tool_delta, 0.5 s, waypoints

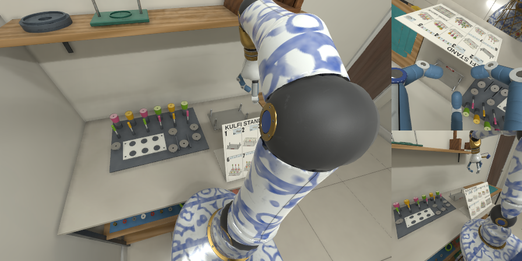R 214 344 451, 32 95 6, -92 32 -22, 47, tips 0 -31 133, 28 16 132, -28 16 132. Base. Head -14 50. Camera 763, 0 77 64, 100 0 0

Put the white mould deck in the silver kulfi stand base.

R359781587498491495501t500500500i500500500m500500500 B500500500
